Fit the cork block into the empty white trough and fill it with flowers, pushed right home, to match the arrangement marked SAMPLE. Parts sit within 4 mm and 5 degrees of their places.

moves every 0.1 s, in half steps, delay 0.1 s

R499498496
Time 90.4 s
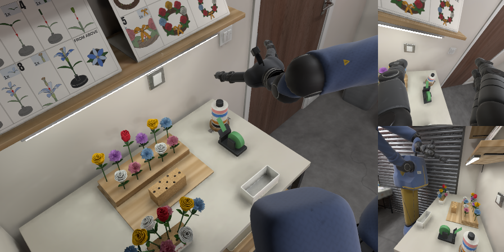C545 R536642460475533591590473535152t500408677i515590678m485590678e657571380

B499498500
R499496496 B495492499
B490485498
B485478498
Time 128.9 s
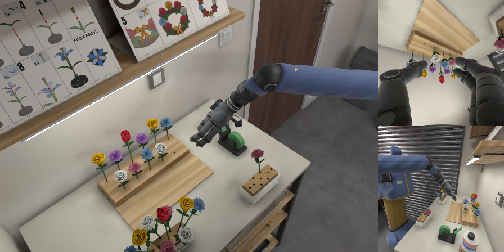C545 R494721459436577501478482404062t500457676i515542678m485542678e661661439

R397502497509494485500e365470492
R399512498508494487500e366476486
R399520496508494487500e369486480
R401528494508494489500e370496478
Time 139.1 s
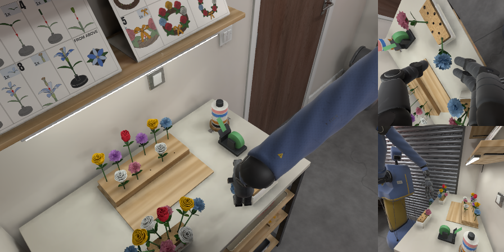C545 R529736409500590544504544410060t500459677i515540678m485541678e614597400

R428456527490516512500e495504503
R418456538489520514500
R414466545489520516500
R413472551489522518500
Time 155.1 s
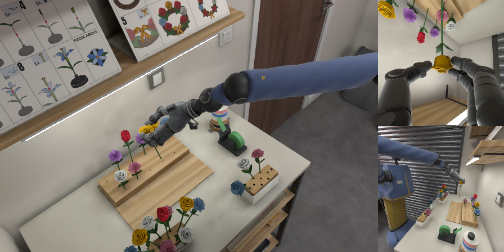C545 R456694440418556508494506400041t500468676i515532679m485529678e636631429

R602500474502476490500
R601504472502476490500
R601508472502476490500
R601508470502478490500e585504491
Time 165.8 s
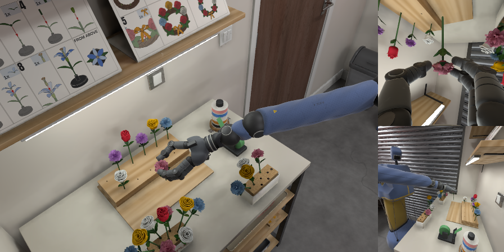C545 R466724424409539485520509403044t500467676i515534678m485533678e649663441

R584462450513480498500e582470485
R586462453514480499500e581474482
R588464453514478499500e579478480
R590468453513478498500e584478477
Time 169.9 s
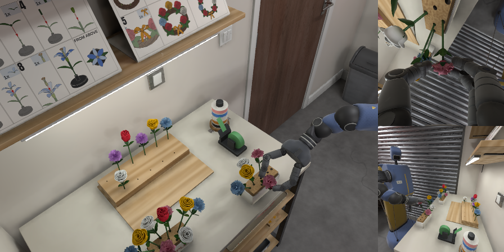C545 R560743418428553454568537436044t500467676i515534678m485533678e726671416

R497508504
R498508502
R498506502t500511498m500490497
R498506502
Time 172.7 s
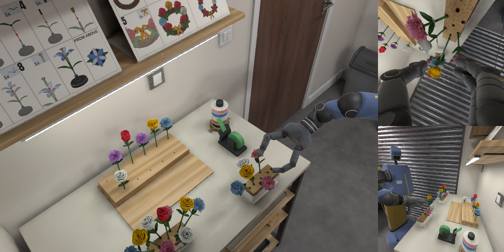C545 R560735436423550461559534427062t500457677i515541678m485541678e727671416

R421470563489532502500e460500527
R417476556489534502500e456500529
R413478551489534502500e452502530
R410484549489536504500e446502531
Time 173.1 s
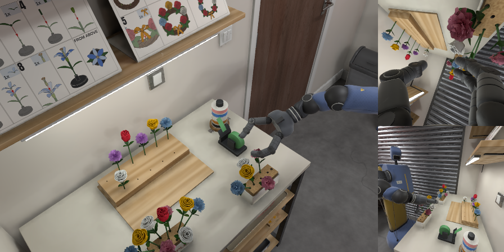C545 R543729452416547475541527413063t500456677i515542678m485542678e717670422

R407488544489536504500
R403490541489538502500
R404492537489538502500
R402494535489538504500e421500532
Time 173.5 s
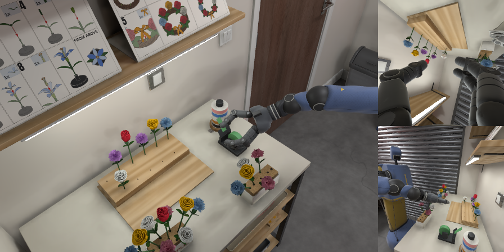C545 R522726463411545493517519403063t500456677i515542678m485542678e702669430

R400496535489538504500
R399500530489536502500
R397504528489536502500
R395504528489534502500e392498525
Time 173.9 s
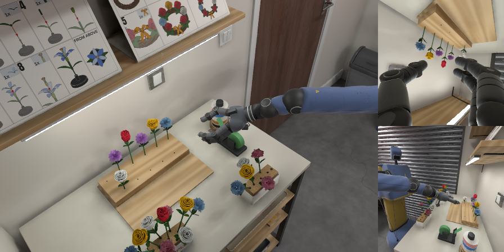C545 R500726472411544513490509401063t500456677i515542678m485542678e683668437

R395506528489532502500e382498521
R396506526491532502500e381502517
R398510524492530501500e378508512
R402514525492526501500e383512507
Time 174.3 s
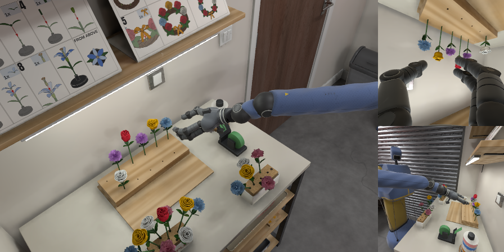C545 R477728479415544530467500406063t500456677i515542678m485542678e658667441

R411518522494522501500e390514502
R434516516498514502500
R459512511500508500500
R483506505
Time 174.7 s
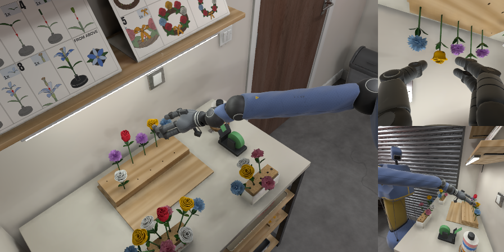C545 R459731485420546539454495411063t500456677i515542678m485542678e636669442

hold
hold
hold
R498500498
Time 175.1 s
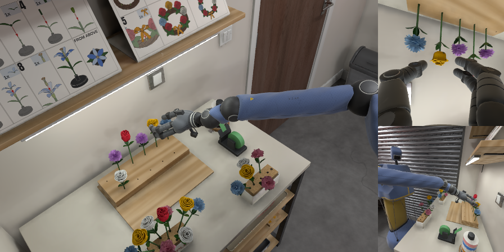C545 R456732486421546541452495412063t500456677i515542678m485542678e633670442

hold
hold
hold
R489500502
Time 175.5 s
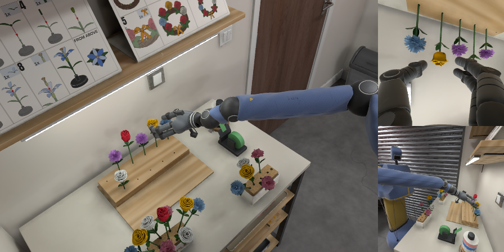C545 R456733486421546541452495412063t500456677i515542678m485542678e632670442

R480506509
R473512513
R471514513t500505500i500496500m500496500
R475512512i500495500m500495500
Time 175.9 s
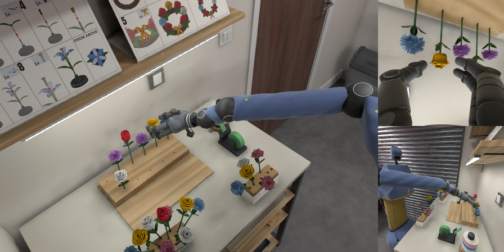C545 R452735489421546540452495412063t500456677i515542678m485542678e629672441

R480508507t500505500
R487502502t500505500i500495500m500495500
R496498497t500506500i500495500m500495500
Rt500506500i500495500m500495500e496500499
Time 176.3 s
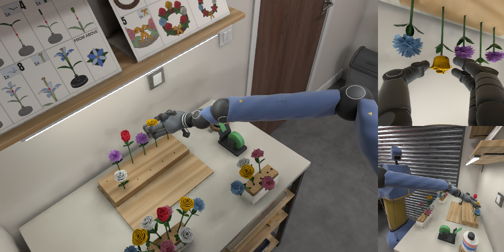C545 R448737491421546541452495412051t500463677i515536678m485536678e624674441

Rt500506500i500495500m500495500
Rt500501500i500495500m500495500
Rt500503499i500499500m500499500
Rt500508498i500496499m500496499
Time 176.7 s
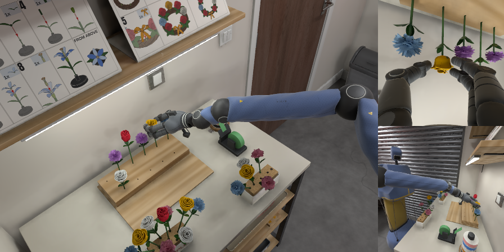C545 R448737491421546541452495412044t500466677i515532678m485532678e624673441

Rt500513496i500493498m500494498
Rt500513497i500491498m500492498
Rt500512497i500489498m500490498
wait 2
R498478498
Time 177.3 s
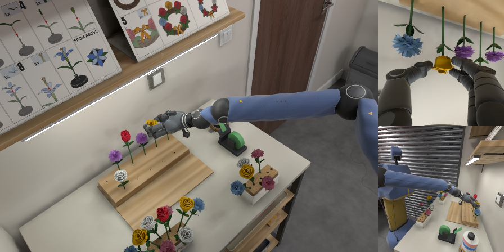C545 R448737491421546541452495412041t500469676i515533678m485532678e624674441

R498460498
R501450496
R503454494e503480496
R516458493e514480499
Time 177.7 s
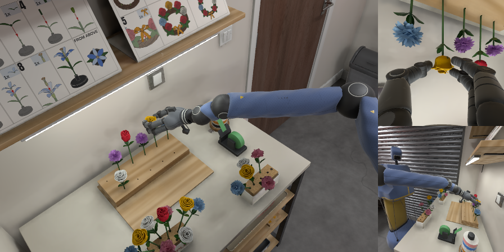C545 R449730491421546541452495412041t500469676i515533678m485532678e625669440

R535464488e532484502
R558462482500498502500e564486504
R577454478499494504500e587486504
R592450476499492504500e606490501
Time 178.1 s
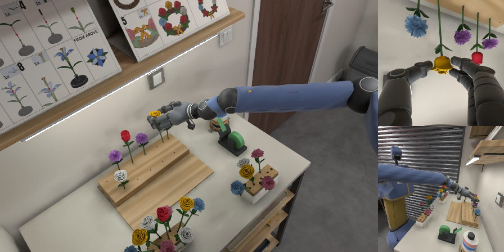C545 R456723489421545540452495412039t500469676i515531678m485531678e633665441

R594454473497492506500e610496498
R593454472497490506500e611500494
R594456473497490506500e612504490
R598458475497488508500e617510485
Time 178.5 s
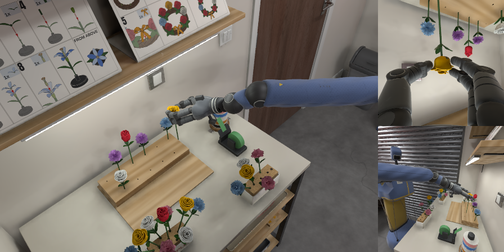C545 R477712484417542535458492410039t500469676i515531678m485531678e657663440

R598458473497488508500e615514480
R598462473497488508500e614516476
R598464473497486508500e611520472
R600464474497486508500e614524466
